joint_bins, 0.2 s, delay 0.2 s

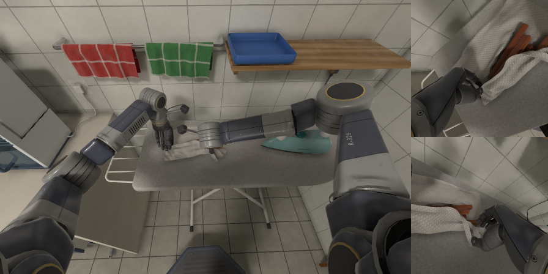R joints 17 90 -112 95 -130 78 -68, 513 -65 943, 1 0 -100, 93 -37 0, 33, tips 15 23 124, 21 71 125, 4 71 125, -12 71 122, -28 73 110. L joints 19 63 -65 60 54 -95 33, 537 124 920, -59 0 -81, -81 0 59, 0, tips 16 -56 120, 21 -68 125, 5 -40 122, -13 -53 122, -28 -55 109. Torso joints 637. Base. Camera 112 -5 1493, 64 -4 -77, -7 -100 0

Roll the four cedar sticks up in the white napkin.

128 128 128 128 128 128 128 87 128 128 128 128 128 128 128 128 128 128 128 128 128 128 128 132 126 128 139 128 122 133 0 128 128 128 128 128 128 128 128 128 128 128 128 128 128 128 128 128 128 128
